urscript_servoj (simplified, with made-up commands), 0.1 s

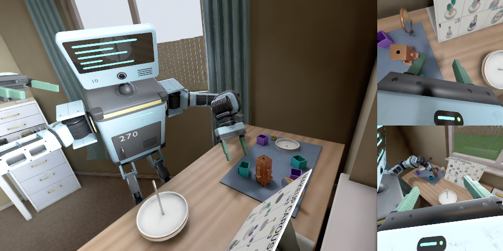R joints 103 64 0 121 -59 85 8, 342 -266 547, 48 81 -34, 87 -49 6, 110. L joints 97 60 -60 119 -116 77 38, 555 267 187, 53 -16 -83, -29 -96 0, 65. Torso joints 375. Base. Camera 965 -141 589, -81 42 -40, 51 85 -14
right: servoj([1.7955, 1.1189, 0.0007, 2.1047, -1.0278, 1.4885, 0.1413])
right: rq_move(0)
left: servoj([1.6952, 1.0518, -1.0521, 2.0750, -2.0170, 1.3498, 0.6609])
left: rq_move(104)
set_torso([0.375])
set_base([0.000, 0.000, 0.0000])

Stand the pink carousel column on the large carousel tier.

right: servoj([1.7905, 1.1195, 0.0029, 2.1064, -1.0281, 1.4876, 0.1404])
left: servoj([1.7136, 1.1123, -1.0485, 1.9840, -1.9790, 1.3199, 0.6038])
set_base([0.000, 0.000, 0.0001])
